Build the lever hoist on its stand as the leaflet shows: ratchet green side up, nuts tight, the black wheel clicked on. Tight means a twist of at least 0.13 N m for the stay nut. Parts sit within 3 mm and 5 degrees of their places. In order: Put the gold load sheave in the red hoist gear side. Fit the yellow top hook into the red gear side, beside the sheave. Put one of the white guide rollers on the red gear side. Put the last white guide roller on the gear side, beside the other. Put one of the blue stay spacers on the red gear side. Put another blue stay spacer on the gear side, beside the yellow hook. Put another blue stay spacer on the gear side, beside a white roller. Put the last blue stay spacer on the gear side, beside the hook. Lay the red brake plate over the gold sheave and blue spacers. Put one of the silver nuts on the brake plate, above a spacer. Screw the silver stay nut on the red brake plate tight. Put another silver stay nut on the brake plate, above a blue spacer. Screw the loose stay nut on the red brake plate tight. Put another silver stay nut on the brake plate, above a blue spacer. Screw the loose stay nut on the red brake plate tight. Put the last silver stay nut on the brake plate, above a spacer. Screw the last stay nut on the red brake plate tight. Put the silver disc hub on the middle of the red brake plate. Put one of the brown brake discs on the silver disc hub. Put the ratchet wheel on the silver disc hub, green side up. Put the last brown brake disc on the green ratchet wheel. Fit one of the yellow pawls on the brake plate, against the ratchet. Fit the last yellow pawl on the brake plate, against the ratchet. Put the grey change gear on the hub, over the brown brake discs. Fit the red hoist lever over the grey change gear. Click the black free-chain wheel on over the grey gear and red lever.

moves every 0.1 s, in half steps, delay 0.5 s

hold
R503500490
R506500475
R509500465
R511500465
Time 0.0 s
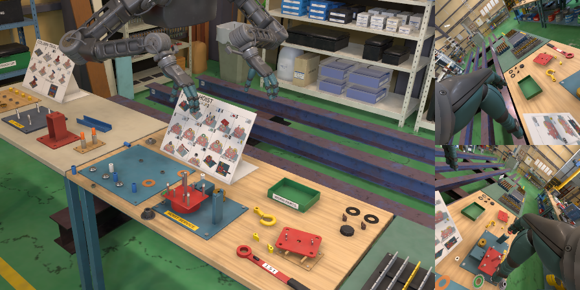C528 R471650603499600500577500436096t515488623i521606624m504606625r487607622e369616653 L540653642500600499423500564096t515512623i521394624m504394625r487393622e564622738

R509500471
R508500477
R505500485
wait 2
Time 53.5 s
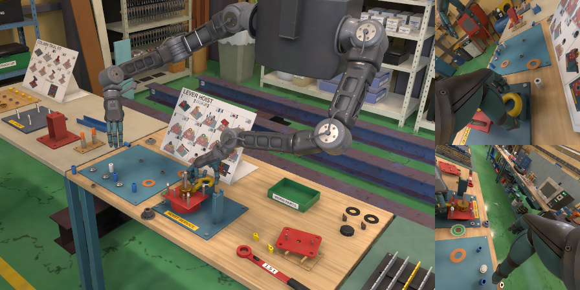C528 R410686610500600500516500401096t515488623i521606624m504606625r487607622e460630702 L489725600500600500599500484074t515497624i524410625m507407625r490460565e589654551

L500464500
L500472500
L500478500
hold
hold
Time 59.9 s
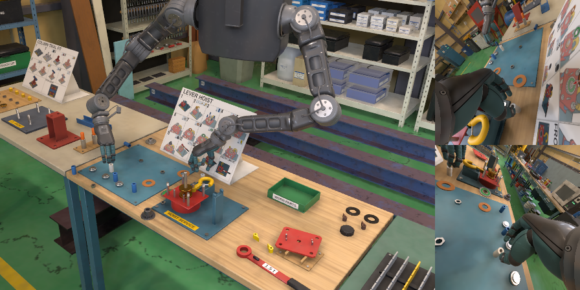C528 R393725639500600500535500406028t515525624i521568625m504569625r488569622e414638734 L486727623500600500600500501027t515474624i523432625m506432625r490460566e593651595

hold
hold
Lt500495500i500505500m500505500
hold
Lt500495500i500506500m500505500
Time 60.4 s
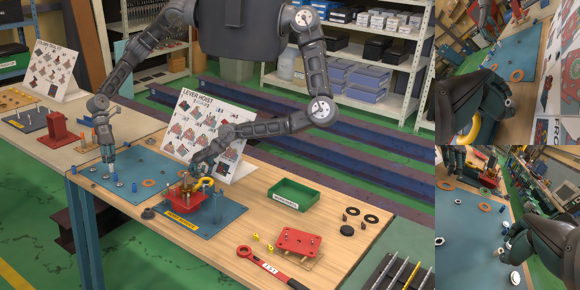C528 R393725639500600500535500406028t515525624i521568625m504569625r488569622e414638733 L486733622500600500600500501027t515474624i523432625m506432625r490460566e592653597

Lt500496500i500506500m500505500
Lt500497500i500506500m500505500
Lt500496500i500506500m500505500
Lt500501500i500501500m500505500
Lt500495499i500503499m500502499
Lt501488496i499506497m500504497r500500498
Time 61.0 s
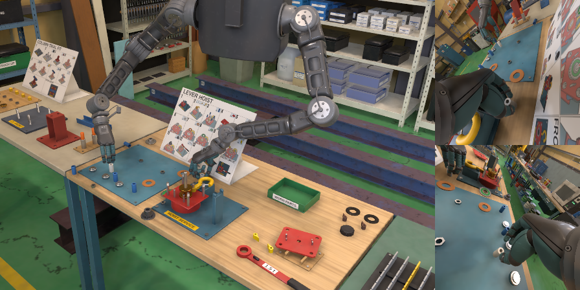C528 R393725639500600500535500406028t515525624i521568625m504569625r488569622e414638733 L486733622500600500600500501016t515469624i523438626m506437625r490460566e592653597

Lt501485495r500500497
Lt501487496r500500497
Li498507498m499506498r500500497
Lr500500497
Lr500500497
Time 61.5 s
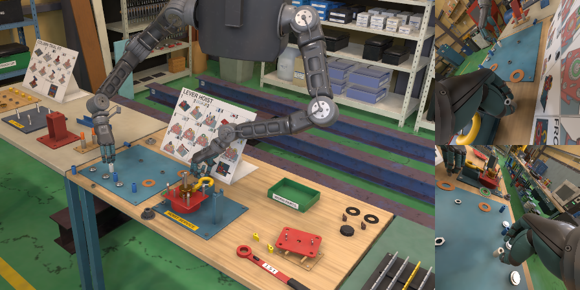C528 R393725639500600500535500406028t515525624i521568625m504569625r488569622e414638733 L486733622500600500600500501011t515469625i524442626m507442626r490460566e592653597

hold
Lr500499497
hold
hold
L498480500t500489497r500499498
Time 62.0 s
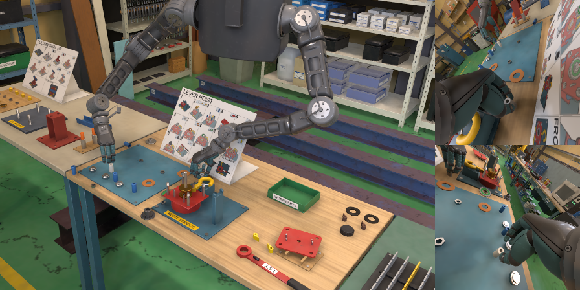C528 R393725639500600500535500406028t515525624i521568625m504569625r488569622e414638734 L486733622500600500600500501009t516466624i524442626m506442625r490460561e592653597

L498458498500498500500
L497430494500496500500e510482479
L497416486500494500500e509476473
L492402475500490500500e507474469
L486400463500488500500t500486496r500499500e503472470
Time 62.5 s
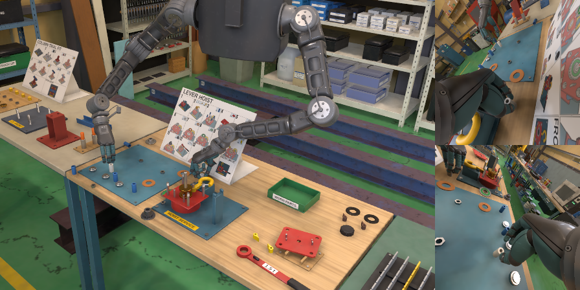C528 R393725639500600500535500406028t515525624i521568625m504569625r488569622e414638733 L486733622500600500600500501009t516466624i524442626m506442625r490459557e592653597

L483404447500486500500t500487496
L478412434500486500500t500488497
L476426420500486498500
L472436412500486500500
L469452403500484500500
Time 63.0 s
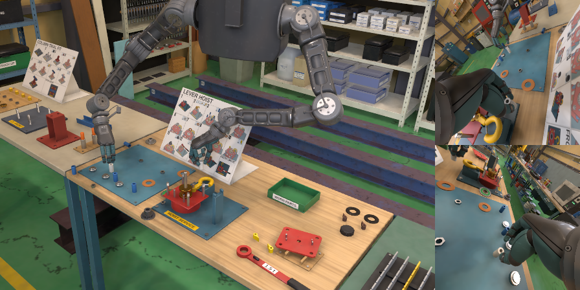C528 R393725639500600500535500406028t515525624i521568625m504569625r488569622e414638734 L485714619500600500600500506009t516467624i524443626m506442625r490458556e594649592

L468466397500484500500e479470472
L468482395500484500500e475474474
L468496393498486500500
L471518402498488500500
L474536414500490500500t500487496
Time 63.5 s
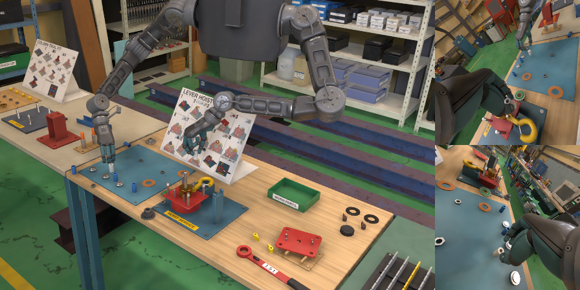C528 R393725639500600500535500406028t515525624i521568625m504569625r488569622e414638734 L480694601500600500598500518009t515466625i524442626m506442625r490457556e593641584

L483558445500492500500t500486495i499508497m500506497
L492568475t500484494i499509497m500507497
L500566498498498500500t500484494i498509497
L502556502t500487495i498508497
L500540500t500489497i498506498m500505498
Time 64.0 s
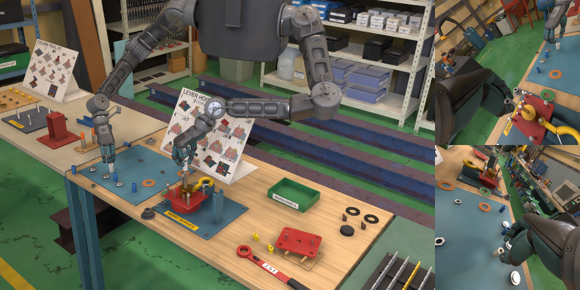C528 R393724639500600500535500406028t515525624i521568625m504569625r488569622e414638734 L472693575500600500595500530009t515466625i524442626m506442625r490457556e587636579

L500528500
L500512500
hold
hold
hold
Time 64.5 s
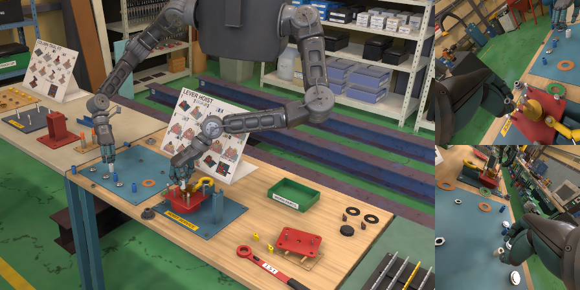C528 R393725639500600500535500406028t515525624i521568625m504569625r488569622e414638734 L471708570500600500594500533008t515466624i524443625m506442625r490457556e582640582

hold
L502502500
L502504500
L502506500502500498500
L502506502
L502508500502500498500
L502512500
L500512500
